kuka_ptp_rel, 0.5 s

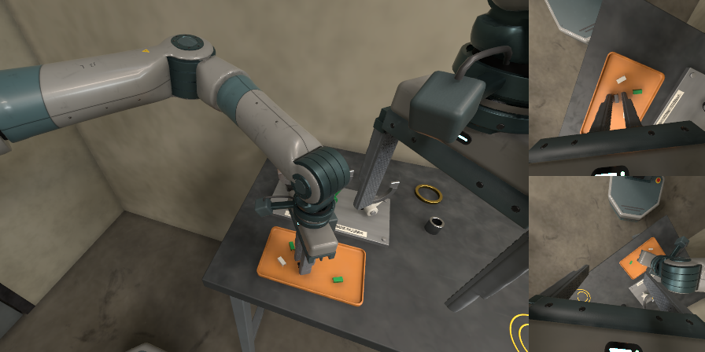R joints 95 24 -68 92 -84 114 -110, 613 -107 289, 0 0 -100, 0 100 0, 128. L joints 88 20 -101 96 87 -79 64, 594 37 16, 0 0 -100, 22 98 0, 22. Torso joints 697. Camera 398 -190 552, 31 65 -69, 90 -43 0

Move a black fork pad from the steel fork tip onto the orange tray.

R: PTP_REL {A1 0.00, A2 0.03, A3 0.01, A4 0.07, A5 0.02, A6 0.00, A7 0.05}
L: PTP_REL {A1 4.52, A2 0.58, A3 3.33, A4 1.34, A5 4.73, A6 -4.40, A7 0.04}
L: GRIP(42.1)
